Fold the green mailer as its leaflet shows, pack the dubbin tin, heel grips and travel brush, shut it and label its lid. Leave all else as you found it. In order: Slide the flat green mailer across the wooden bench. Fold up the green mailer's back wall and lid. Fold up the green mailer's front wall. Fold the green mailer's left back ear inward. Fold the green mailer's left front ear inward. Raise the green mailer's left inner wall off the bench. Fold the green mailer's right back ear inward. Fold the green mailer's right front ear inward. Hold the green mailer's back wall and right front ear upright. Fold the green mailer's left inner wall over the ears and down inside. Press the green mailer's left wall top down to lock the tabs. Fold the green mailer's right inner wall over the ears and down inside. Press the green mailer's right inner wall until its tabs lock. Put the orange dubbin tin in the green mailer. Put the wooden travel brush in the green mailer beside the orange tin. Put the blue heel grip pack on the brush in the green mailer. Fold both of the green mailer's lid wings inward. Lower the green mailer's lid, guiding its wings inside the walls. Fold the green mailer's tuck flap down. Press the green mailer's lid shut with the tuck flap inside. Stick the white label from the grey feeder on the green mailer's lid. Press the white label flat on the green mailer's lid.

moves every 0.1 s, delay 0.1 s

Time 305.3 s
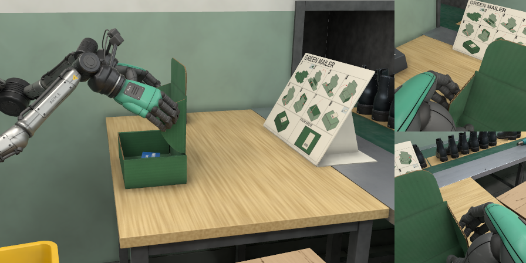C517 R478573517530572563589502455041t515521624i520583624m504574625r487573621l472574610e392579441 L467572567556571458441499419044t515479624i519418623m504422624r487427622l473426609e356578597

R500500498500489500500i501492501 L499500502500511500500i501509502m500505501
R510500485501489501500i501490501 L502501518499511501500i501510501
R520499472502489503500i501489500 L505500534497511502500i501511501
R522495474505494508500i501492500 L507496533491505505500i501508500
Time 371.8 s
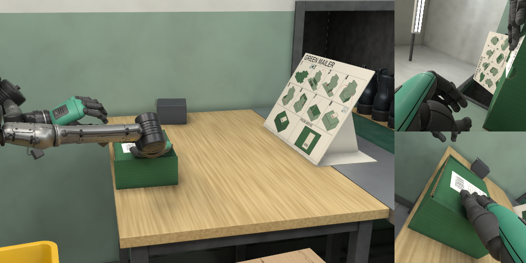C517 R470610507499597525495475597032t555604574i527645595m504657597r482648594l460624584e405555430 L432588555560545566432573512015t515468624i521438626m504438625r488437622l473435609e347581602

Ri500499499m500494507r500497504
Ri500501496
Ri500502495r501500500
hold
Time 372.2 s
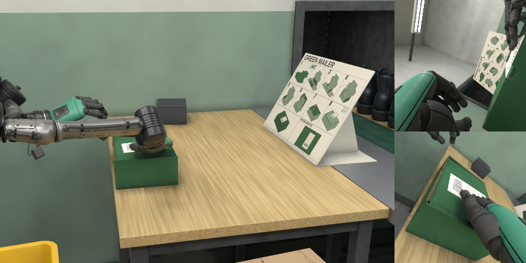C517 R470608507499597523495477597029t555604574i526643598m504653602r482644599l460624584e406554430 L432588555560545566432573512015t515468624i521438626m504438625r488437622l473435609e347581602

Ri500500501
Ri500499503
L499499500
Ri500501500m500496505
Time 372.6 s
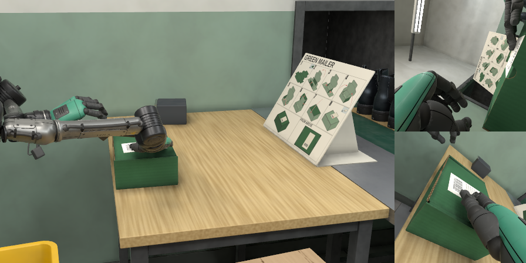C517 R470608507499597522495478597029t555604574i526643597m504654601r483645598l460624584e406554430 L432588555560545566432573512015t515468624i521438626m504438625r488437622l473435609e347581602

Ri500501499
Rr499500500
hold
R499500500
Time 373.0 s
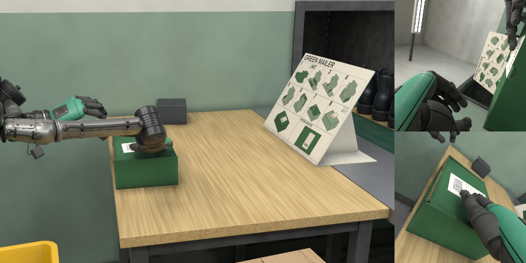C517 R470608507499597522495478597029t555604574i527643597m504654602r483645598l460624584e406554430 L432587555560545566432573512015t515468624i521438626m504438625r488437622l473435609e347581602

R499493500
R499484497
R498476482m500496504
R497473465m500502497
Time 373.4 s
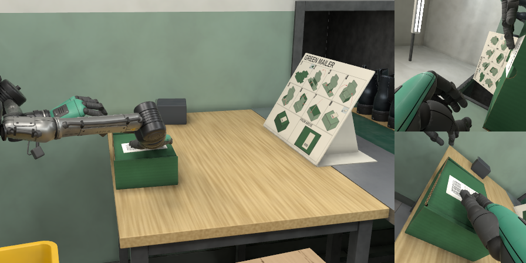C517 R470605507499598522495478598028t555604574i527643597m504650606r482645598l460624584e406552429 L432588555560545566432573512015t515468624i521438626m504438625r488437622l473435609e347581602

R496472455m500504496e488485468 L499499499
R496475457m500504496r501500500e488485472
R498484473
hold
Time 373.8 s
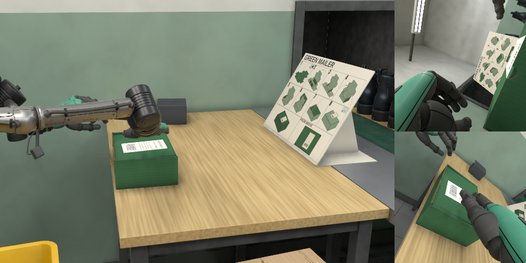C517 R469594490499598521495479598029t555604574i527643597m504654602r482645598l460624584e402547417 L432587555560545566432573512015t515468624i521438626m504438625r488437622l473435609e347581602

Rm500500499
R500500501m500500499
R499498498m500499500 L499498501t500502500i500497500m500497500r500497500l500497500
R497490489m500499500 L496487509t500508500i500492500m500492500r500492500l500492500
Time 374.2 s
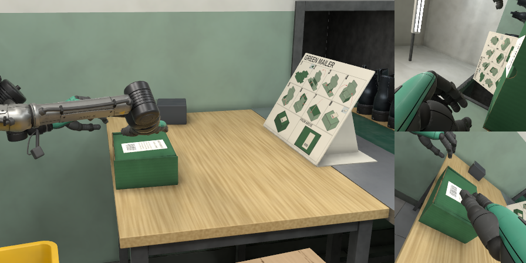C517 R469593488499598521495479598028t555604574i527643597m504651606r483645598l460624584e401546416 L432588555560545566432572512015t515468624i521438626m504438625r488437622l473435609e347581602

R495481480m500504495 L493475518t500513500i500487500m500487500r500487500l500488500
R493476475 L491469522t500516500i500484500m500484500r500485500l500485500
R492476475 L491468523t500517500i500483500m500483500r500484500l500483500
R493476475 L492468523t500518500i500483500m500483500r500484500l500484498
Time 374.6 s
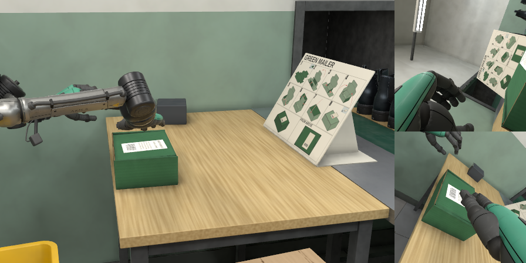C517 R467586481499598521495479598027t555604574i527643597m504649607r483645598l460624584e398544411 L429579561560545566432573512041t515481625i521425626m504424625r488424622l472422609e345577608

R493479476 L493471521500500500500t500518500i500483500m500483500r500482499l500487496e494483520
R496487485 L495482513t500518499i500484499m500483500r500483499l501490496
R498495495 L498493505t500514498m500486500
Li500493499r500493500l500493497
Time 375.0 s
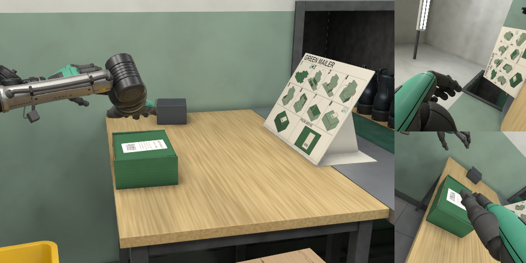C517 R464578472499598521495479598028t555604574i527643597m504650606r483645598l460624584e394540405 L426568569560545566432573512088t515505625i521402626m504402625r488401622l473405607e342571616

Li500496499r500495500l499493496
R500500500 Lr500497500
Rm500499500
Rm500503496
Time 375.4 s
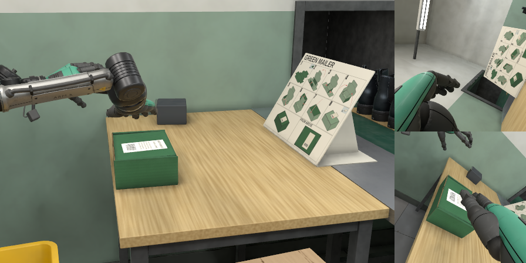C517 R464577472499598521495479598028t555604574i527643597m504650606r483645598l460624584e394540405 L426567569560545566432573512096t515512623i521395624m504394625r488393621l472397602e342571616

hold
hold
hold
hold
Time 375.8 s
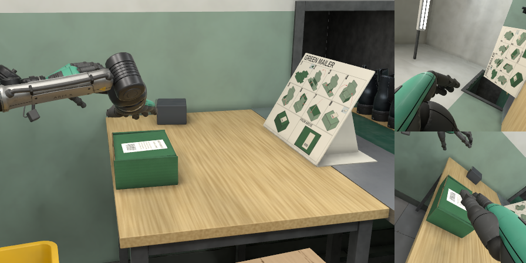C517 R464577472499598521495479598027t555604574i527643597m504650607r483645598l460624584e394540405 L426567569560545566432573512096t515512623i521395624m504394625r488393621l472396602e342571616

hold
hold
hold
hold
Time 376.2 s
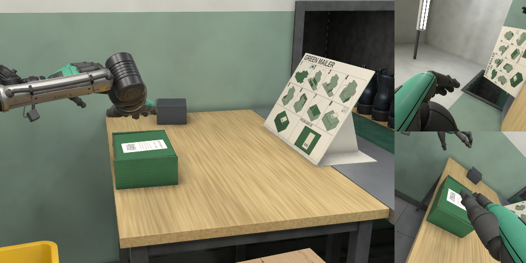C517 R464577472499598521495479598027t555604574i527643597m504650606r483645598l460624584e394540405 L426568569560545566432573512096t515512623i521395624m504394625r488393621l472396602e342571616

done
